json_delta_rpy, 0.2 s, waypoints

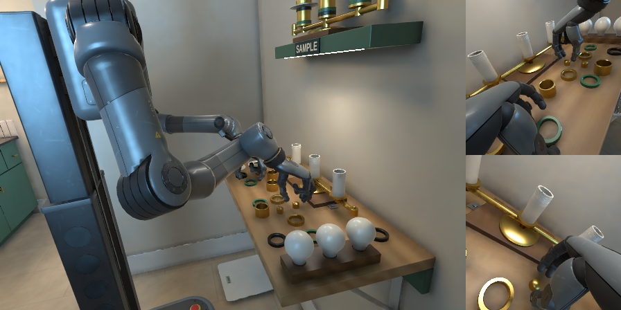R 481 -160 37, -1 1 -100, 96 -27 -1, 31, tips 17 23 123, 26 70 124, 6 71 124, -13 40 67. L 426 61 23, -27 -30 -92, -80 60 3, 41, tips 17 -7 120, 27 -85 119, 6 -44 75, -13 -40 67. Base. Camera 124 -769 421, 27 91 -33, 95 -31 -9

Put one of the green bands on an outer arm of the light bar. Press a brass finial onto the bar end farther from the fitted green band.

{"right": {"position": {"x": 0.0, "y": -0.2, "z": -15.5}, "rotation": {"roll": 0.0, "pitch": -0.1, "yaw": 0.0}, "grip": 0.26, "thumb": {"thumb_x": 0.0, "thumb_y": 3.6, "thumb_z": 0.0}, "index": {"index_x": 0.0, "index_y": -4.0, "index_z": 0.0}, "middle": {"middle_x": 0.0, "middle_y": -4.0, "middle_z": 0.0}, "ring": {"ring_x": 0.0, "ring_y": 0.0, "ring_z": 0.3}}, "left": {"position": {"x": 0.7, "y": 0.2, "z": -18.0}, "rotation": {"roll": 0.0, "pitch": -0.1, "yaw": 0.0}, "grip": 0.38, "thumb": {"thumb_x": 0.0, "thumb_y": -3.7, "thumb_z": -6.9}, "index": {"index_x": 0.0, "index_y": 3.7, "index_z": -6.8}, "middle": {"middle_x": 0.0, "middle_y": -0.1, "middle_z": 0.4}, "ring": {"ring_x": 0.0, "ring_y": 0.0, "ring_z": 0.6}}, "base": {"forward": 0.2, "left": 0.0, "turn_left": 0.0}}
